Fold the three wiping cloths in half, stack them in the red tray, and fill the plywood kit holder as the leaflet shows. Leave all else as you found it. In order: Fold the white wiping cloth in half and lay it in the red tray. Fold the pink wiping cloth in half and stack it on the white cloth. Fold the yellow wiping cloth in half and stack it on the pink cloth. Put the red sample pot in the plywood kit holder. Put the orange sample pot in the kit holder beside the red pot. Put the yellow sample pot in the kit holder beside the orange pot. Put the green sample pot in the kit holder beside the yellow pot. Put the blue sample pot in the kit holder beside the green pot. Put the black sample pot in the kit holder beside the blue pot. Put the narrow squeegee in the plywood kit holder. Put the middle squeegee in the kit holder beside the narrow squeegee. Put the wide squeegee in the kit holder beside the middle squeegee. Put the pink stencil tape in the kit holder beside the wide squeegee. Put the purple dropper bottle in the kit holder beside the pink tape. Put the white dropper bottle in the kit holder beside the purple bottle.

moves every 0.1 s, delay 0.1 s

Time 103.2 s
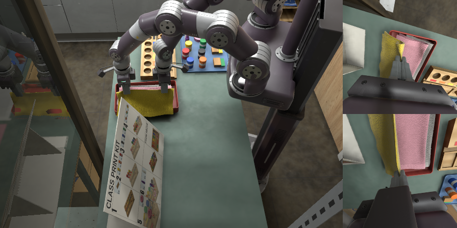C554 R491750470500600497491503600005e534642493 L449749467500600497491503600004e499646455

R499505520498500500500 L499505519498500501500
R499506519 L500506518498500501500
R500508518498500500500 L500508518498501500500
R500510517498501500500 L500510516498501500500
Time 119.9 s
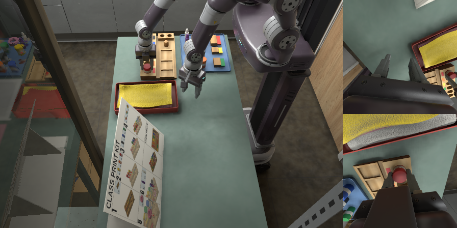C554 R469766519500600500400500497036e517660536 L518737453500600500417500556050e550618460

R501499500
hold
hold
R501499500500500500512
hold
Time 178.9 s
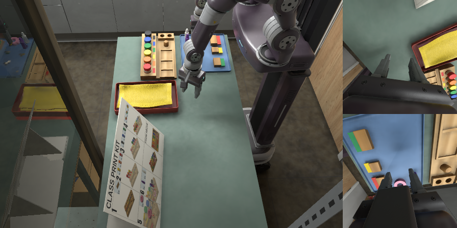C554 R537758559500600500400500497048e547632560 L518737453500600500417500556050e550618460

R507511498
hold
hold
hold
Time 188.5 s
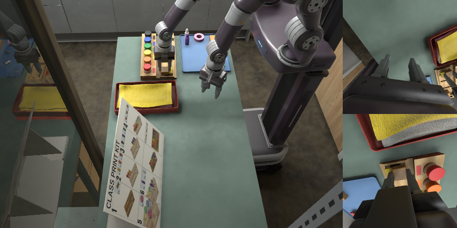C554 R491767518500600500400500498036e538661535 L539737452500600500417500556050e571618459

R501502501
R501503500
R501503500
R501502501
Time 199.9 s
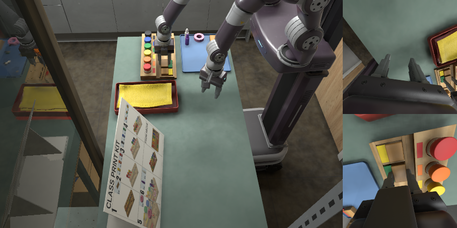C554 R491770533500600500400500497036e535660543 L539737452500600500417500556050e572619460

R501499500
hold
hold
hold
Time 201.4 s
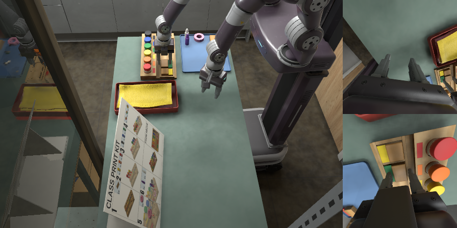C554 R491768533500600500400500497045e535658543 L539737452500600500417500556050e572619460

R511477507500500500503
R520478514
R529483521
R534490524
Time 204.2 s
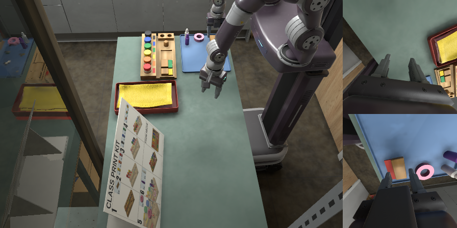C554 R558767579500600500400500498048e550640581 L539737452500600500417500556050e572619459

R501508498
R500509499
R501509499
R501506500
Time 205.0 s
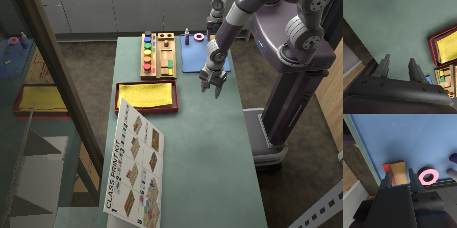C554 R558772578500600500400500498048e548646581 L539737452500600500417500556050e572619459

R500499500500500500493
hold
hold
R501499500500500500493
hold
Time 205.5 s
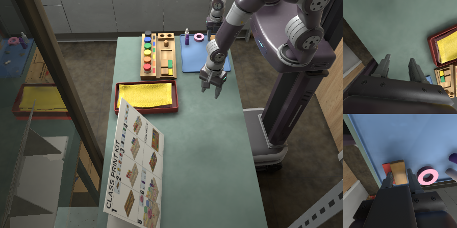C554 R558772578500600500400500498037e548646581 L539737452500600500417500556050e572619459

R501499500500500500493
hold
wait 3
R501496500
R501491499
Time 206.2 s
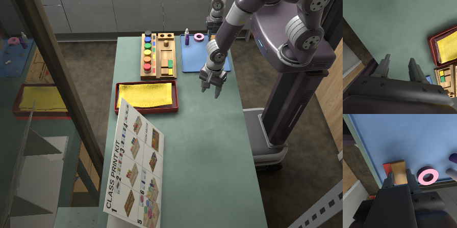C554 R558772578500600500400500498036e548645581 L539737452500600500417500556050e572619459

R500483498
R498477495
R492478487
R485482478
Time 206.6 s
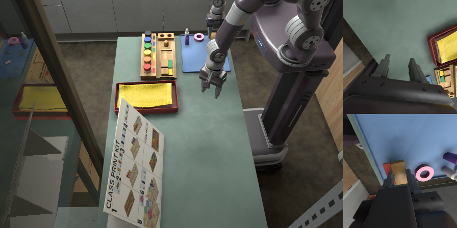C554 R557765577500600500400500498036e550637577 L539737452500600500417500556050e572619459

R478488474
R475492474
R473495476
R471496478
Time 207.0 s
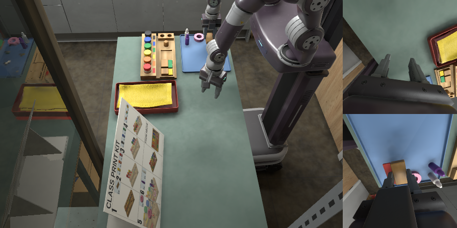C554 R547760567500600501400500498036e549633565 L538737452500600500417500556050e572619459

R469497480
R469497482
R467497485
R466498487
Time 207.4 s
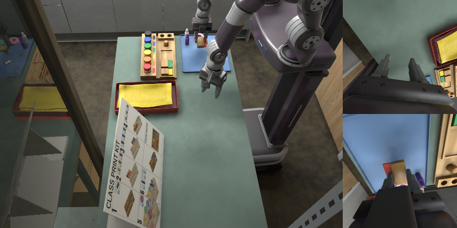C554 R534759559501600500400501498036e546633558 L539737452500600500417500556050e572619460

R466500488
R466500490499500501500
R466500491
R465501492
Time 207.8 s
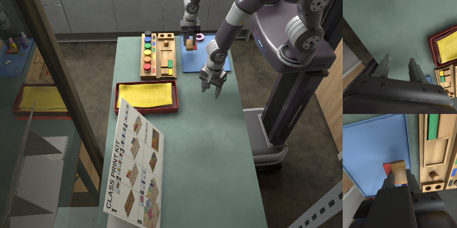C554 R519759555500600500400500498036e542637556 L539737452500600500417500556050e572619459

R465502492
R466502493
R466503494
R467504495
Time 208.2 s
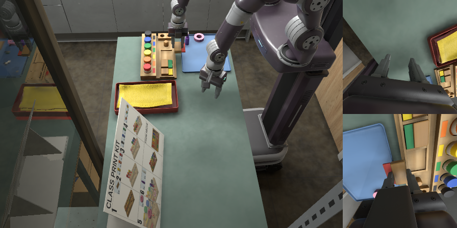C554 R504761552500600500400500498036e538644554 L539737452500600500417500556050e572619459

R470506496
R475508497
R484508499
R491506500
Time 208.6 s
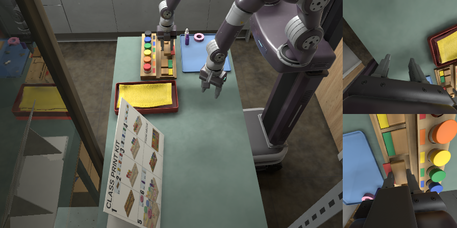C554 R492764550500600500400500498036e534652554 L539737452500600500417500556050e572619459

R496502500
hold
hold
hold
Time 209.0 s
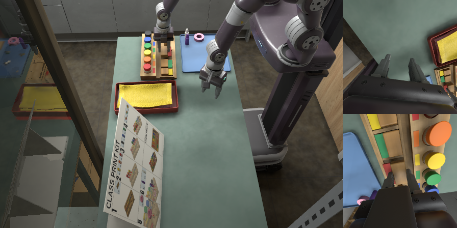C554 R490765550500600500400500498036e534653554 L539737452500600500417500556050e572619459

R502500500
R502501500
R502502500
R502502500
R501502500
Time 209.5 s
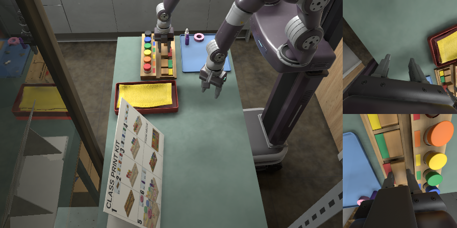C554 R491766550500600500400500498036e534654554 L539737452500600500417500556050e572619459

R501502500
R501502500
R501503500
R501503500
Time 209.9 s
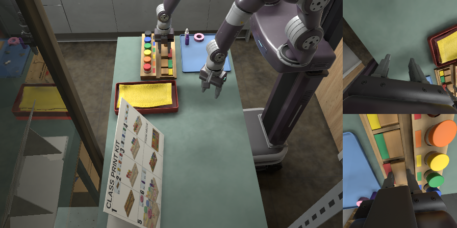C554 R491768550500600500400500498036e533655554 L539737452500600500417500556050e572619459

R501502501
R501502501
R501502500
R501502500
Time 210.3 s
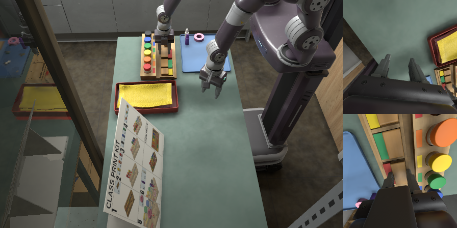C554 R491769550500600500400500498036e533656554 L539737452500600500417500556050e572619459

R501502500
R501502500
R501499500
hold
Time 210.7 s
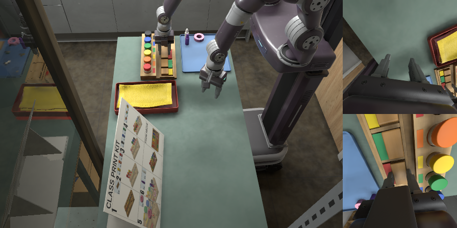C554 R491770550500600501400500498036e533657554 L539737452500600500417500556050e572619459

hold
hold
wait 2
R501499500500500500510
R501499500500500500509
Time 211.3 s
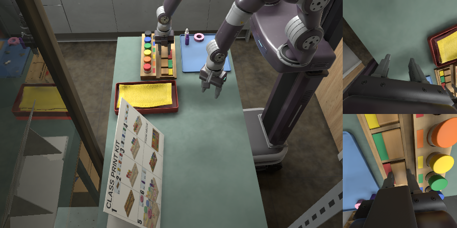C554 R491770550500600500400500498037e533657554 L539737452500600500417500556050e572619459

hold
hold
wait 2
R501495501
R501490501
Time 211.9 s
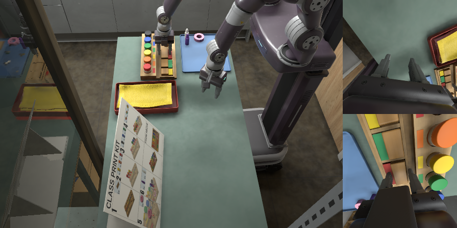C554 R491770550500600500400500498045e533656554 L539737452500600500417500556050e572619459

R502483501499500500500
R505477503499500500507
R512474508
R520475514500500499507
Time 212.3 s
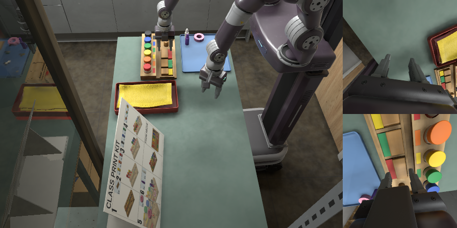C554 R493761552499600499400499498052e536648555 L539737452500600500417500556050e572619459

R525480518
R528485520500500500503
R530489522
R530491522
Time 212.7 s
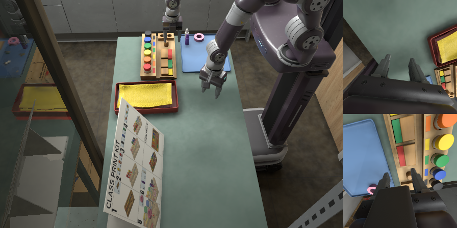C554 R504754560499600499400499498059e541637560 L539737452500600500417500556050e572619459

R530494522501500499500
R530496523501500499504
R530498523
R530499523
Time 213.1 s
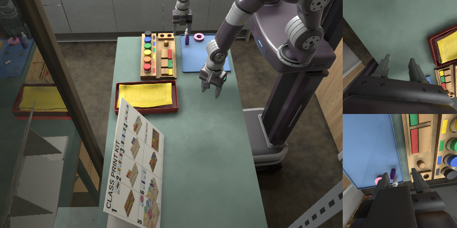C554 R516752569500600499400500497063e545631566 L539737452500600500417500556050e572619459

R530500523
R530500523500500500503
R530501523
R530503522
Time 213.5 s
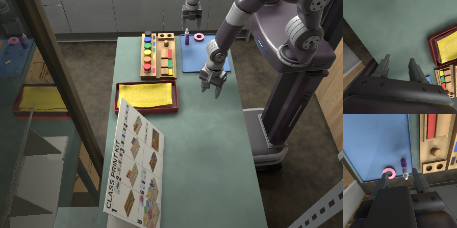C554 R529753578499600499400499497066e550629574 L539737452500600500417500556050e572619459

R528510520501500499500
R523517516
R515523509
R507524504
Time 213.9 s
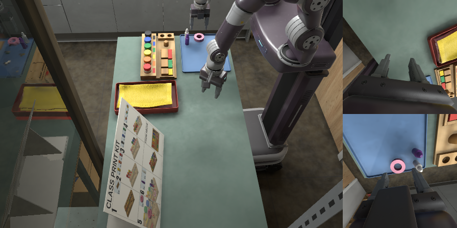C554 R538759584500600499400500497066e550633580 L539737452500600500417500556050e572619459

R503519501
R502511500
R501504500
R501501500
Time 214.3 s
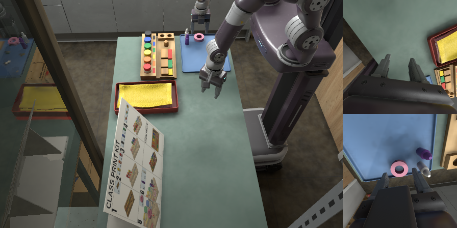C554 R539765585501600500400501497066e548639581 L539737452500600500417500556050e572619459

hold
hold
R501501500
R502504500
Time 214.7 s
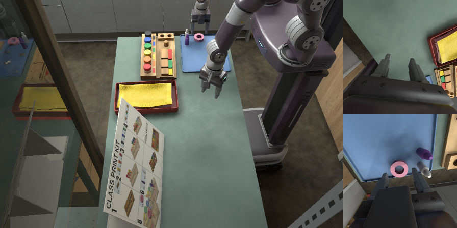C554 R539766585500600500400500497066e548639581 L539737452500600500417500556050e572619459

R502508500
R501512501
R501514501
R501514500
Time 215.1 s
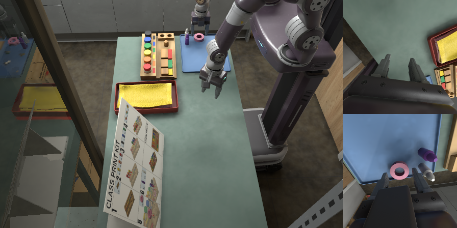C554 R539771585501600500400501497066e547644582 L539737452500600500417500556050e572619459

R501511500
R501506500
R501502500
hold
